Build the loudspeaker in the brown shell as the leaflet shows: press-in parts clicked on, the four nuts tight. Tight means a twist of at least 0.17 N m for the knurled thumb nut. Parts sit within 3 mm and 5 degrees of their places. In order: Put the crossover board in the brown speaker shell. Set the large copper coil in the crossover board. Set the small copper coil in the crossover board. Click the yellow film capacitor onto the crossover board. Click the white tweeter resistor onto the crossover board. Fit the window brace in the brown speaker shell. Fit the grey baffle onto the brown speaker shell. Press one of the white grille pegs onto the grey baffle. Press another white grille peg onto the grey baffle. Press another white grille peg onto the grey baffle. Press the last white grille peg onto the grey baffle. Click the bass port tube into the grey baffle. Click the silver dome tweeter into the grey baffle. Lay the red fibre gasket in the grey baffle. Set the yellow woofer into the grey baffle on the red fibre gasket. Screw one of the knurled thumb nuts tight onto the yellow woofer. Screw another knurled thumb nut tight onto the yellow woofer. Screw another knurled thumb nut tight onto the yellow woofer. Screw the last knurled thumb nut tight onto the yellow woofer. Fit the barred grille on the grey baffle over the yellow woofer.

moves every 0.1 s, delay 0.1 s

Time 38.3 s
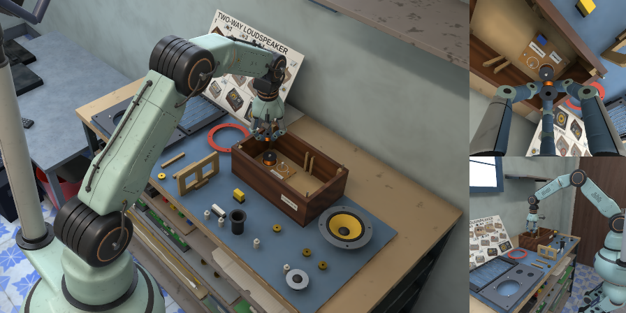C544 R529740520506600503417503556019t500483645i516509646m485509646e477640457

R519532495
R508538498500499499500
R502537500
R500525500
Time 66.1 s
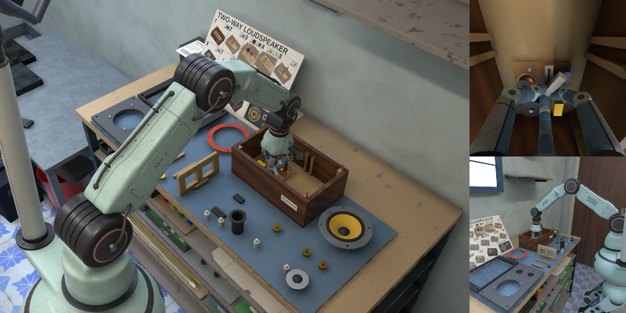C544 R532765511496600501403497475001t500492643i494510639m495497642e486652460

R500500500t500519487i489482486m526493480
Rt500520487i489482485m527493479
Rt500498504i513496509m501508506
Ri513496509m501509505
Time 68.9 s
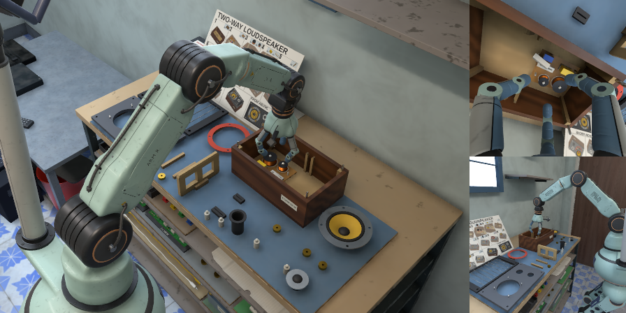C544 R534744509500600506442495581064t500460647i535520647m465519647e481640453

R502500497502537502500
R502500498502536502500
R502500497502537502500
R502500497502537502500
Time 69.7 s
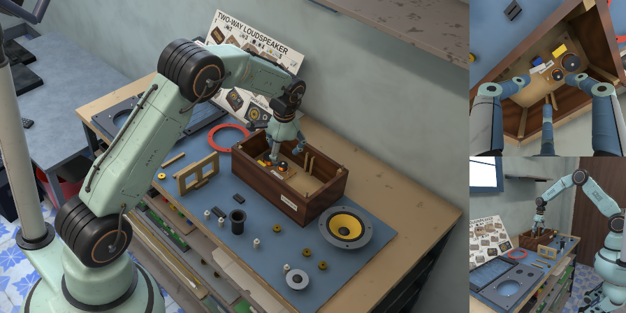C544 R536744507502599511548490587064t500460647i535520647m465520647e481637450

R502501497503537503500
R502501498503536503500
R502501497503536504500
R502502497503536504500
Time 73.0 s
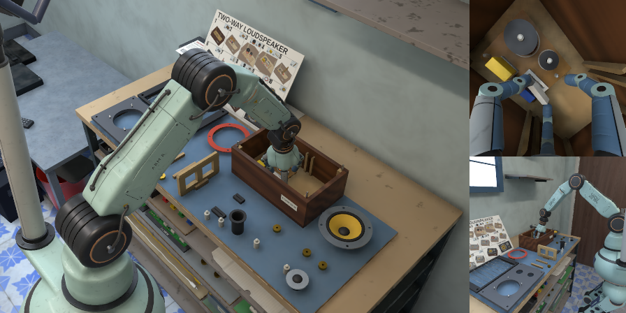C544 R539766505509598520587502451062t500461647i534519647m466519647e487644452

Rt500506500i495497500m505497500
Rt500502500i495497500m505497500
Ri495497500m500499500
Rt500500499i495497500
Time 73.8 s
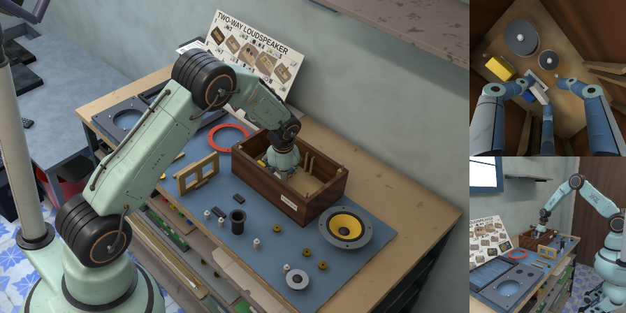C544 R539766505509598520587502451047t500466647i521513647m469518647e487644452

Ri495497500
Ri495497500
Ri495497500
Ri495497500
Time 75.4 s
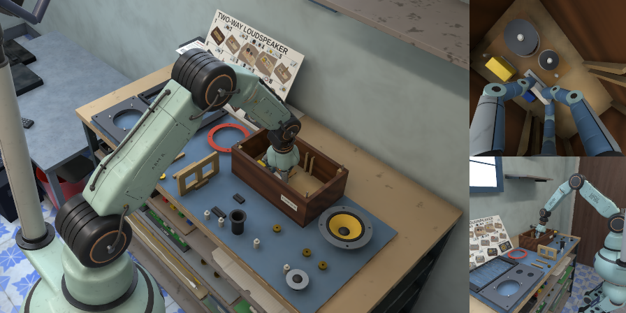C544 R539766505509598520587502451028t500469646i497499640m475519646e487644452

hold
hold
R500495500m510485495
R500488500
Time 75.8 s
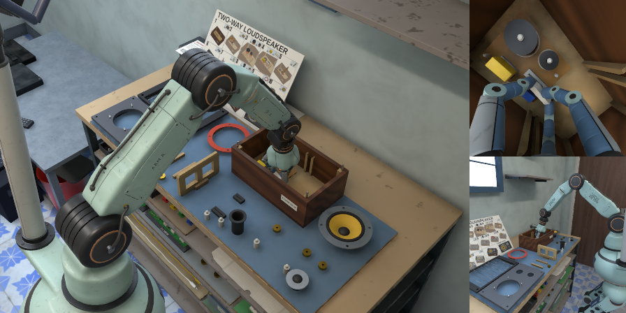C544 R539765505509598520587502451029t500468646i497498641m474519646e487644452

R500484500
R500483500
R500481500m509485495
R500481500
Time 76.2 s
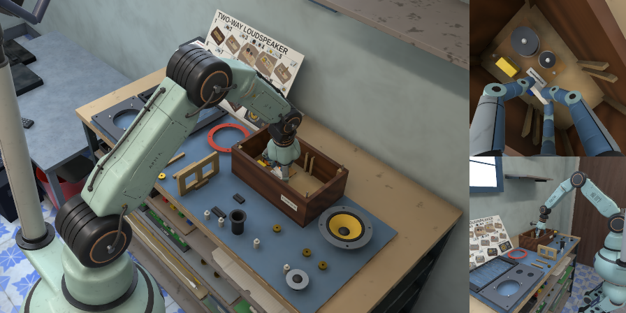C544 R539758505509597520587502451029t500468646i497498641m473518646e485641450

R500489500
hold
hold
R500500500i499500499m510484495
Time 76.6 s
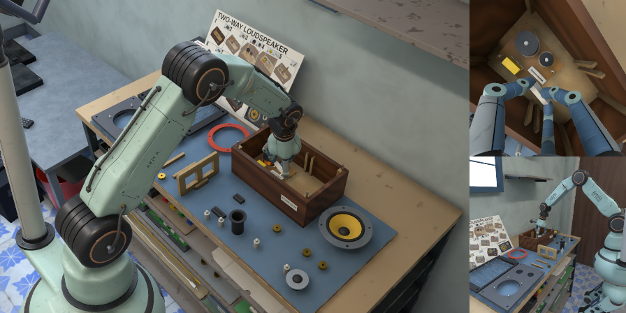C544 R539754505509598520587502451030t500468647i496498641m473517646e483638449

hold
R500493500
R500481500
R500470500
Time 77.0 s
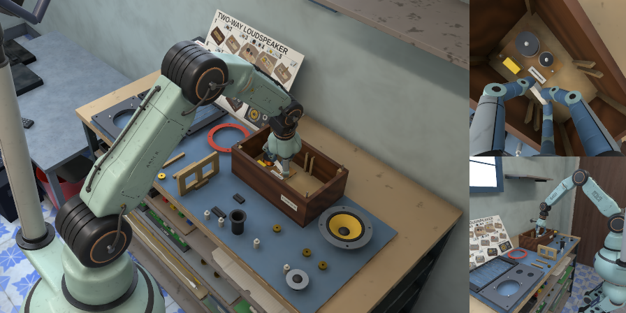C544 R539753505509598520587502451030t500468647i496498640m472516647e483638448

R500464500
R500466500
R500472500
R501481501t500512496i501500500m511485494
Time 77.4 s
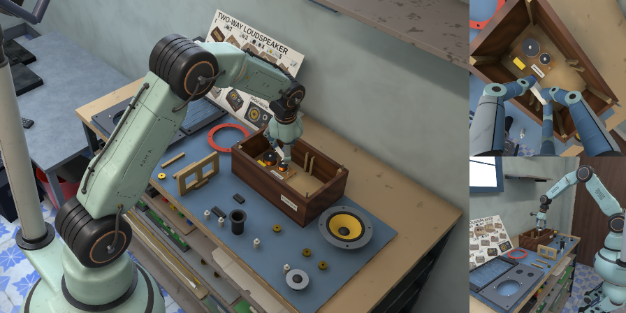C544 R538738505509597520587502451030t500468647i496498640m472516647e478632444

R501491501
Ri497499498m511486494
hold
hold
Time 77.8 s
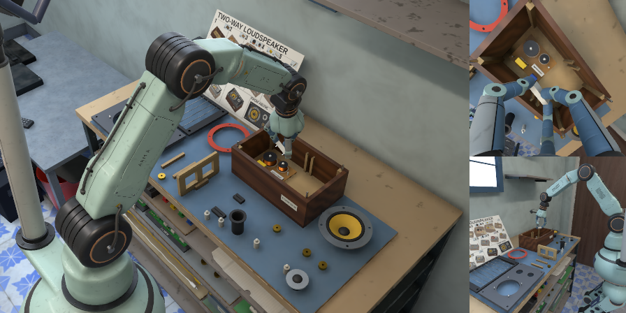C544 R539734505509598520587502451031t500468647i496498640m472517647e477630443

R497500502500499500500i499500500m511485495
R486500511502496497500
R468499524504491493500
R448496536507485490500
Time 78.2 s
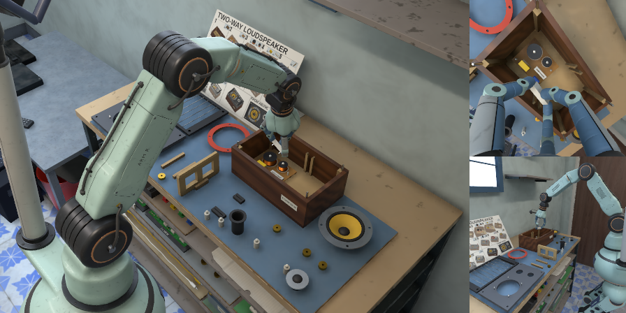C544 R536734507510597521588501453031t500468647i495498640m471516647e475629443

R433493540509482488500
R428491535511482488500
R436491526510484491500
R456494515507488494500
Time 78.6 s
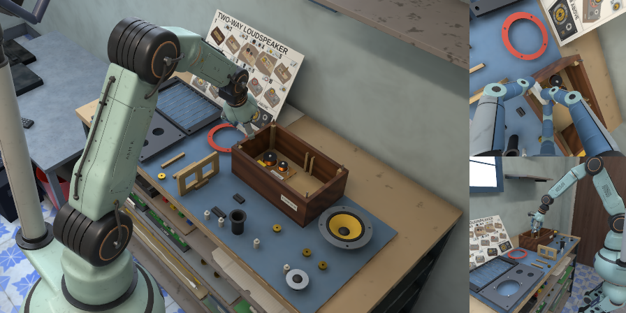C544 R507731524520590539597488478031t500468646i495498640m471516647e461622443

R480497506504494498500
R495499502i500499499
hold
hold
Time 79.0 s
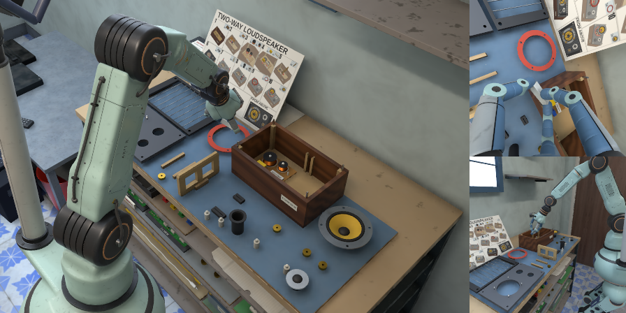C544 R499730527519587545598486485031t500468646i495497640m471516647e456619441

hold
R497501503501499499500
R488504512503496497500
R473508526506491495500
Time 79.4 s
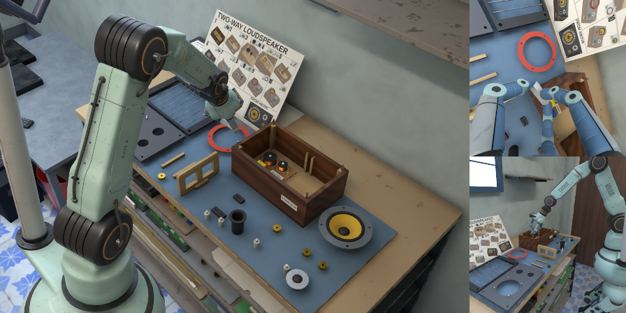C544 R498730528520586546598485486031t500468646i496497640m471516647e456619441

R455512540510486493500
R438513547513482491500
R423512547516479490500
R415507542517479490500
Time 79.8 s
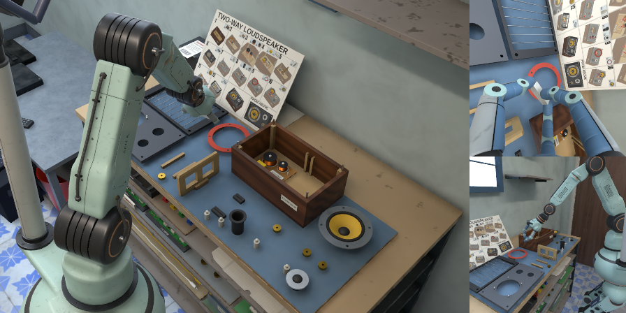C544 R477735546517576563597474505031t500468646i496497640m471516647e452623449

R414504532517480492500
R425501521515483494500
R443500512512487496500
R467500506508492498500
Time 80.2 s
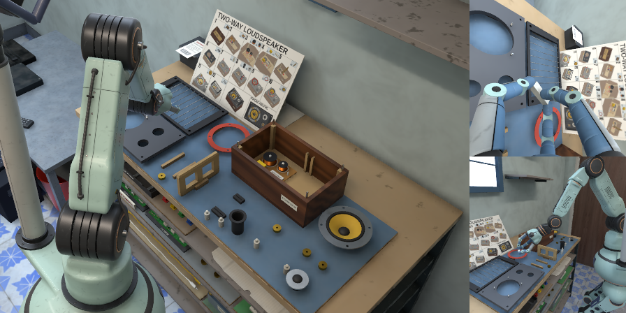C544 R443736559506558581589461522031t500468646i496497640m471516647e442627459

R488500502
R498499500
R500499500500499500500
R500500500
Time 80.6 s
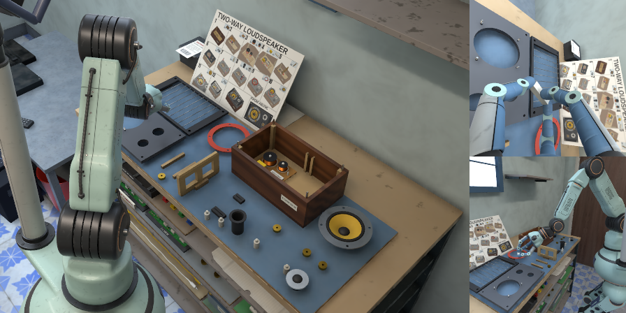C544 R437736559503554584588459524031t500468646i496497640m471516647e440629462

R500503500
R500513500
R501523500
R501528500
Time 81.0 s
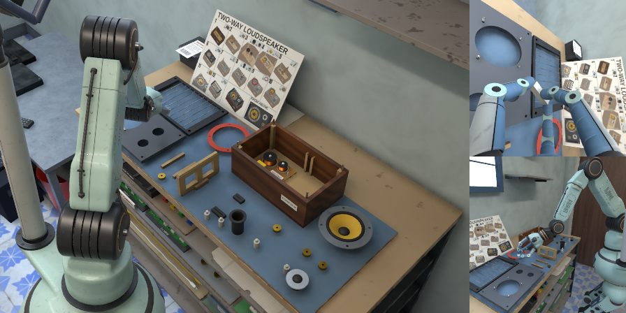C544 R437740559502555584588458525031t500468646i496497640m471516647e440630463

R500528499
R500528499
R500528499i501499500m512486494
R500527500
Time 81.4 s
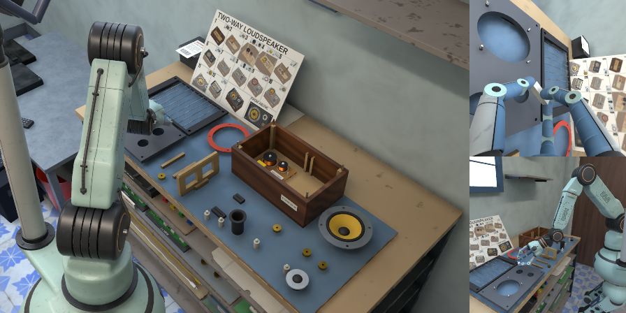C544 R438752559502555584588459525031t500468646i496497640m471516647e440638471

R500522500
R500513500i497500499
hold
Ri499501500
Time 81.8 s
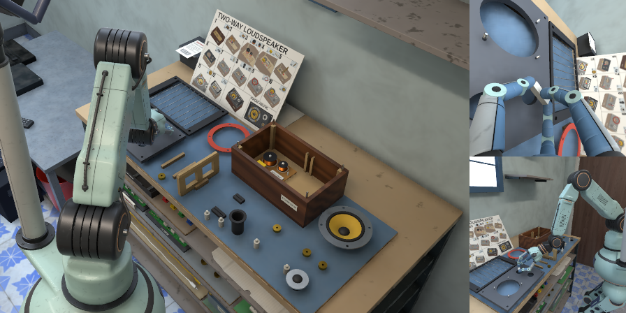C544 R438760560502554584588458525031t500468646i496497640m471516647e441645477

hold
R500501500
R500502500
R500503501
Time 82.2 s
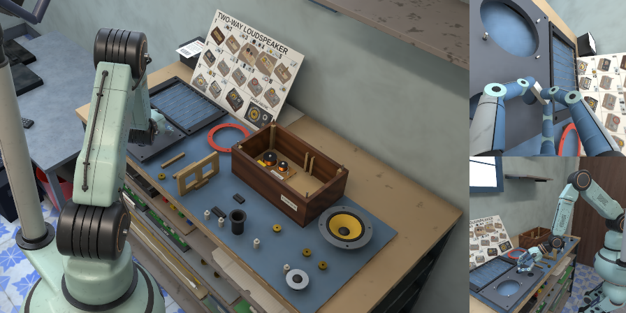C544 R438760560502555584588458525031t500468646i496497640m471516647e441645477

R500507501
R500510500i500499500m511486495
R500508500
R500504500
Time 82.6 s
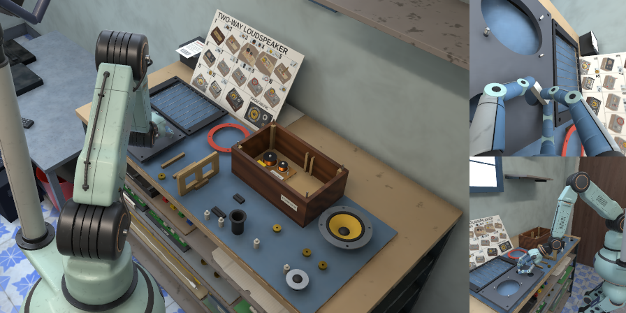C544 R438763560502555584588459525031t500468646i496497640m471516647e441647479

hold
hold
R500500500
R500502500
R500503500t500509497m509491496
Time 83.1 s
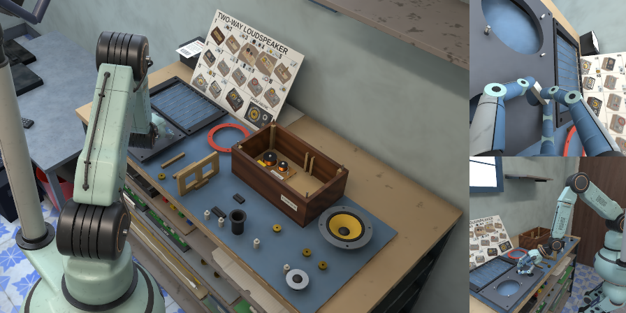C544 R438764560502555584588458525031t500468646i496497640m471516647e441648479

Rt500503499m503496499
Rt500499500i501501500m499500500
Rt500496500i503502500m497500500
Rt500494500i505503500m495501500
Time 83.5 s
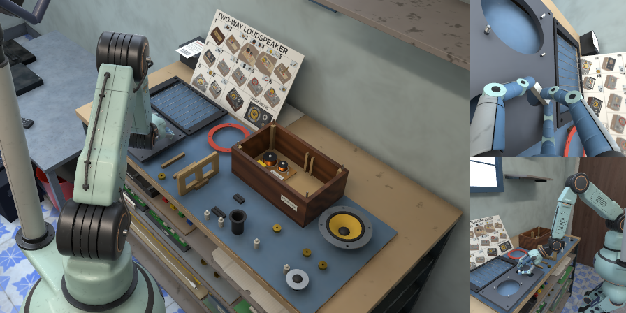C544 R438764560502554584588459525032t500468646i496497640m471519647e441649480

Rt500484501i526515505m488505500
Rt500482500i533519506m486506499
Rt500482500i529517505m486505499
Rt500483500i518510502m488504499
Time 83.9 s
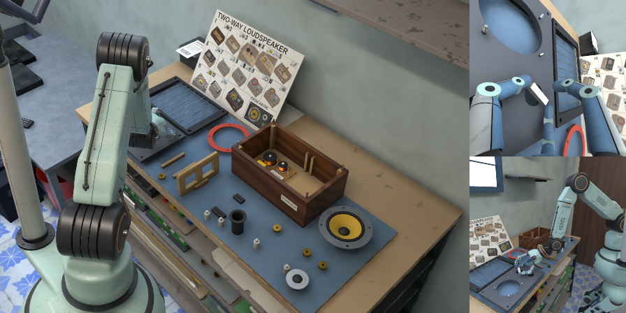C544 R438763560502554584588458524056t500460645i521512645m464523646e441648480

R499505499499500499500t500485501i508505501
Rt500499502i504503501m501497501
Rt500502502
Rt500503502m503496501
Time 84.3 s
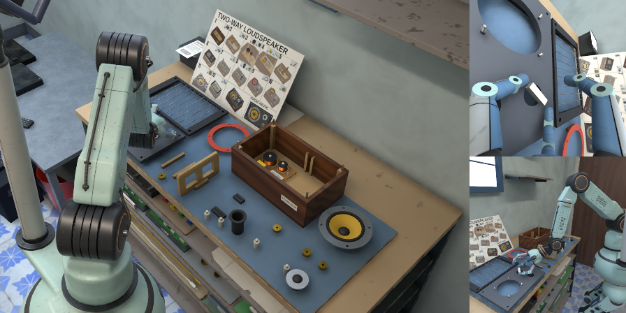C544 R438763560502554584588458524069t500457645i533519647m460525645e441648479

Rt500501501m503496501
Rt500501500i498498499m502497500
Rt500505499i492495498m507494499
Rt500508499i489494497m510493498
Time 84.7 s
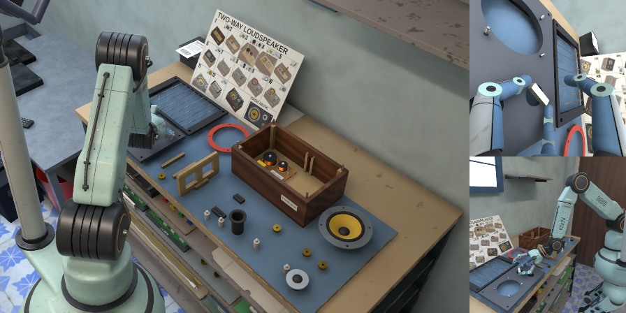C544 R437764560502554584588459525061t500463646i533519646m466522646e441648479

R501502500t500504500i494497499m506495499
R501500500t500500501m500499500
R500496498t500498501i503501502m496500501
R500492495
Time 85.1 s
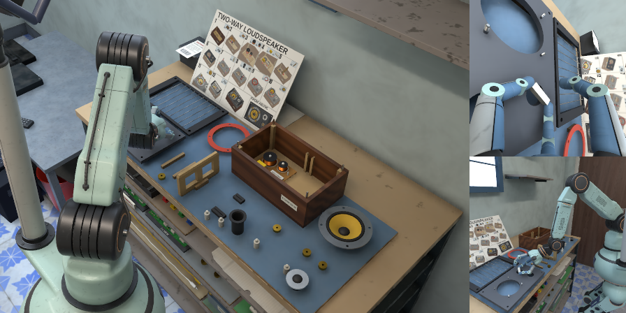C544 R438764559502555584587458525049t500466646i525515645m470519646e441648480

R500490493i501500501m499500500
R500490492t500496500i506504500m499501500
R500489493t500495500i507504500m498501500
R499489493
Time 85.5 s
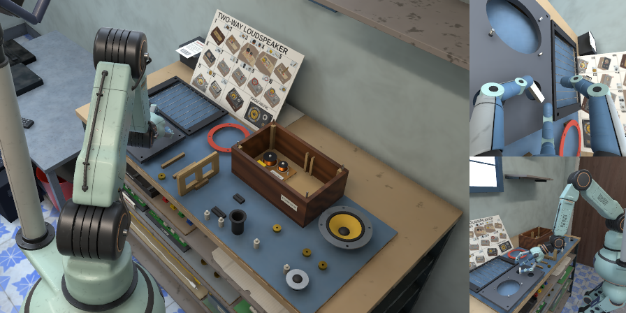C544 R438760556503555584587458525056t500463646i530517646m468519646e441645477

R499488494
R500486494
R500480496
R500475498
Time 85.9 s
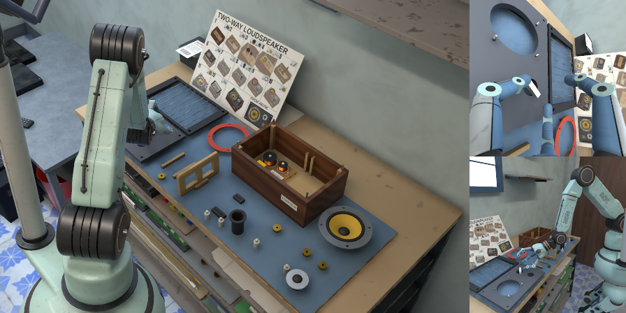C544 R438754554503555584587458525062t500461646i534519646m466519646e441639473

R500473499
R500474500
R500484501
hold
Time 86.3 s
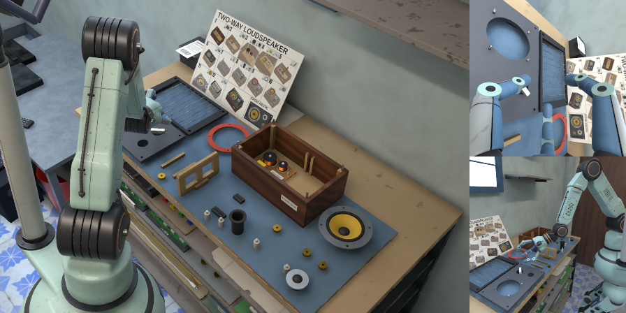C544 R437743553503555584587458525063t500461646i534519646m466519646e440631465

hold
R500501500
hold
R500501500499500500500
R500502503496499499500
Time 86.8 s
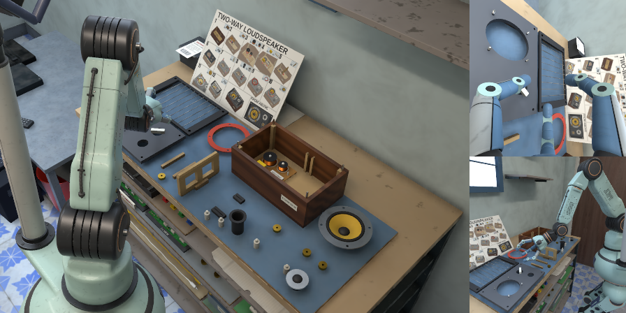C544 R437743553503555584587458525063t500461646i534519646m466519646e440631464

R500503507493497498500
R500504509490496498500
R501504510487495497500
R501501509484493496500
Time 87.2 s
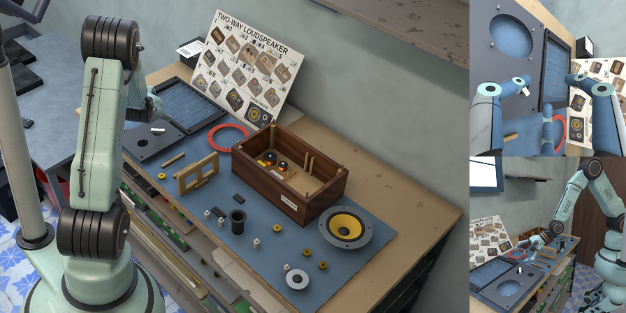C544 R437744556501564577585459534063t500461646i534519646m466519646e440630464

R502498507483493496500
R503495504483492497500
R503492502483492497500
R504489499484493497500
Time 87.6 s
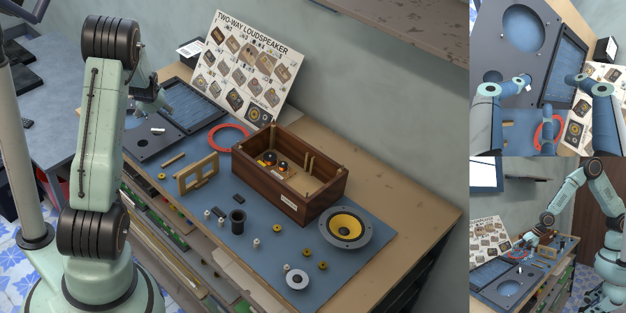C544 R438743558497581558578465552063t500461646i534519646m466519646e441630463

R503488497486493498500
R503489496488495498500
R502491496492497499500
R501495498496498499500
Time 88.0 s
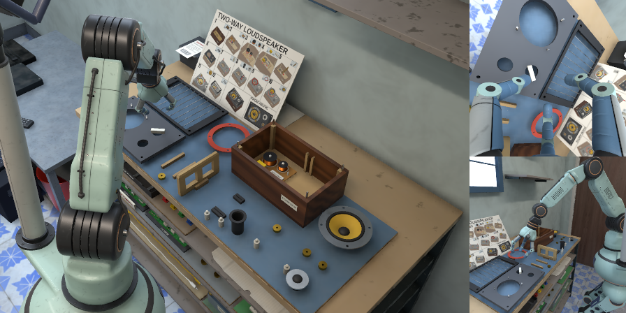C544 R440739556496591541572474565063t500461646i534519646m466519646e441629462

R501498499498499500500
hold
hold
hold
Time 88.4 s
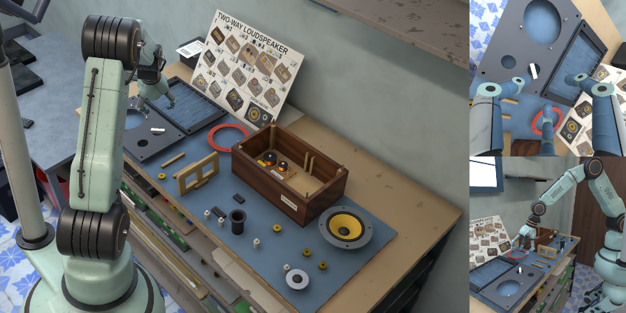C544 R440738556496592539571475566063t500461646i534519646m466519646e441629462

R500501501499500500500
R499504503496498499500
R499507505491495498500
R499510506486494497500
R500510505483493497500
